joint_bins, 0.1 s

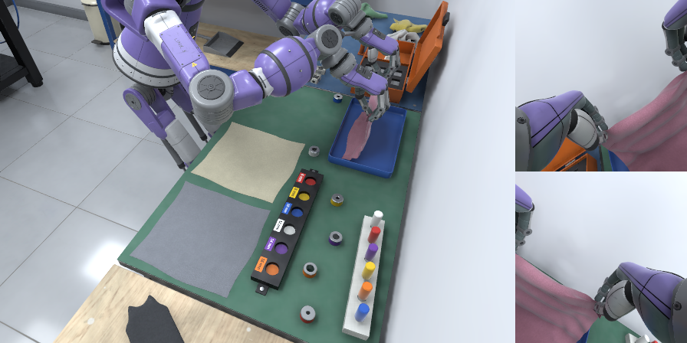R joints 86 34 -63 101 25 -75 59, 627 -107 169, 24 0 -97, 97 0 24, 0, tips 16 42 123, 21 57 125, 4 55 124, -12 52 122. L joints 67 18 -35 100 9 -82 36, 625 93 161, 24 0 -97, -97 0 -24, 0, tips 15 -42 123, 21 -55 125, 4 -54 125, -13 -51 122. Torso joints 437. Base. Camera 649 -899 731, -27 63 -73, 92 39 0

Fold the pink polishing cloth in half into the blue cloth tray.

127 126 127 121 126 133 127 0 128 128 128 128 128 128 128 128 128 128 128 128 128 127 127 121 127 134 128 0 128 128 128 128 128 128 128 128 128 128 128 128 128 128 128 128
